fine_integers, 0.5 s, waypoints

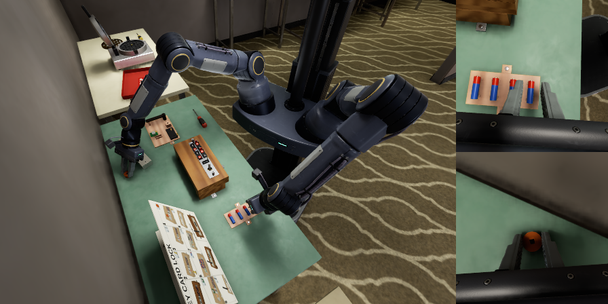R 625 -405 21, 52 6 -85, 11 -99 0, 27. L 437 95 55, -20 -47 -86, -92 40 0, 25. Base. Camera 805 262 783, -51 -40 -76, -60 80 -1
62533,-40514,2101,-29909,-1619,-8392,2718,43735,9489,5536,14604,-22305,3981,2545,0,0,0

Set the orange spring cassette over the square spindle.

60454,-37263,9991,-29260,-3864,-8318,119,43725,9538,5541,14601,-22305,3987,2545,8,27,-1
